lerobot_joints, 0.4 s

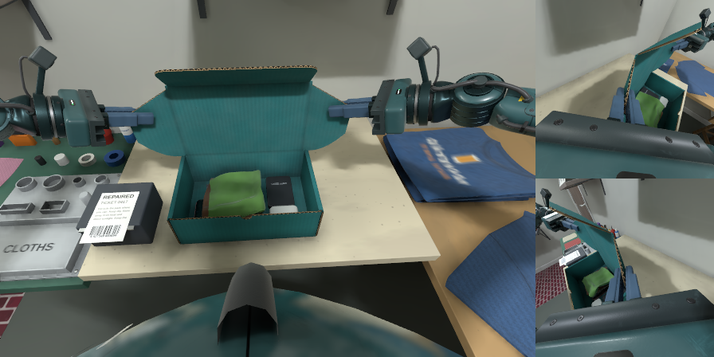R joints 89 66 -99 105 -32 23 -66, 531 -159 216, 46 82 -34, 87 -49 -1, 6. L joints 34 58 -27 104 -73 49 -42, 527 201 215, 48 -81 -35, -86 -51 1, 6. Torso joints 430. Base. Head -3 48. Camera 108 -4 496, 67 -4 -74, -5 -100 0
{"right_j1.pos": 88.5, "right_j2.pos": 65.7, "right_j3.pos": -98.8, "right_j4.pos": 105.2, "right_j5.pos": -32.4, "right_j6.pos": 22.6, "right_j7.pos": -65.8, "right_grip.pos": 6, "left_j1.pos": 34.0, "left_j2.pos": 57.6, "left_j3.pos": -26.9, "left_j4.pos": 104.2, "left_j5.pos": -72.6, "left_j6.pos": 48.6, "left_j7.pos": -41.8, "left_grip.pos": 5, "t1.pos": 430.1, "forward.pos": 0.0, "left.pos": 0.0, "turn_left.pos": 0.0, "pan.pos": -3.1, "tilt.pos": 48.0}

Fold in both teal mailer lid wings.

{"right_j1.pos": 115.0, "right_j2.pos": 62.3, "right_j3.pos": -131.6, "right_j4.pos": 117.0, "right_j5.pos": -45.1, "right_j6.pos": -2.6, "right_j7.pos": -41.8, "right_grip.pos": 7, "left_j1.pos": 31.6, "left_j2.pos": 64.0, "left_j3.pos": -31.2, "left_j4.pos": 116.8, "left_j5.pos": -95.2, "left_j6.pos": 33.9, "left_j7.pos": -13.5, "left_grip.pos": 7, "t1.pos": 429.9, "forward.pos": 0.0, "left.pos": 0.0, "turn_left.pos": 0.0, "pan.pos": -3.1, "tilt.pos": 48.0}
